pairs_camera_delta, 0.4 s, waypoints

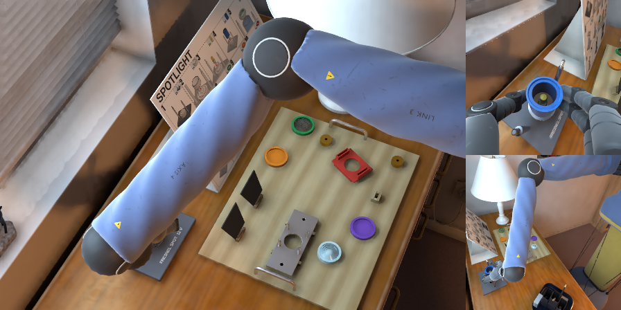R -188 126 1574, -3 -14 99, 100 -8 2, 53, tips 0 -38 176, 15 37 178, -15 38 178. Base. Camera 2222, -1 -58 -81

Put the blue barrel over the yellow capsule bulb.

position x=+0 y=+5 z=+7 rotation rx=+0.1 ry=+0.0 rz=+0.2 grip=-14 thumb thumb_x=+0 thumb_y=+6 thumb_z=-1 index index_x=+0 index_y=-5 index_z=-1 middle middle_x=+0 middle_y=-6 middle_z=-1 | base forward=+0 left=+1 turn_left=+0.0
